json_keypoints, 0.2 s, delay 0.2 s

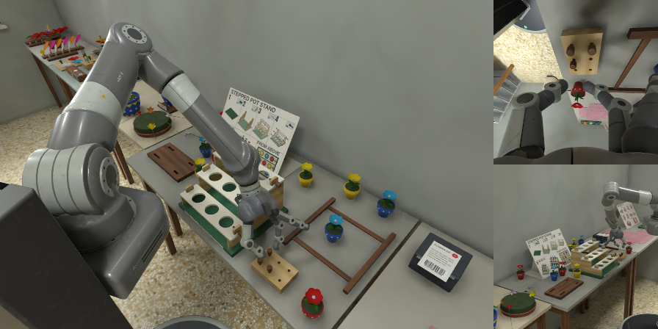R 294 -277 125, -32 -35 -88, 80 -60 -5, 27, tips 0 -27 176, 30 125 157, 0 24 178, -30 125 157. Base. Camera -200 -419 856, 72 28 -63, 31 -95 -6
{"arm": {"points": [332.7, -235.3, 230.4, 275.4, -263.1, 126.0, 313.2, -291.3, 123.4], "thumb": [0.0, -26.6, 175.6], "index": [30.3, 124.8, 156.7], "middle": [0.0, 23.9, 178.1], "ring": [-30.3, 124.6, 157.1]}, "base": [0.0, 0.0, 0.000]}

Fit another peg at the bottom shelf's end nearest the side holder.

{"arm": {"points": [318.2, -236.5, 198.9, 260.0, -264.8, 95.1, 295.3, -296.8, 94.9], "thumb": [0.0, -27.0, 176.3], "index": [30.3, 124.7, 156.8], "middle": [0.0, 24.3, 178.2], "ring": [-30.3, 124.7, 157.2]}}
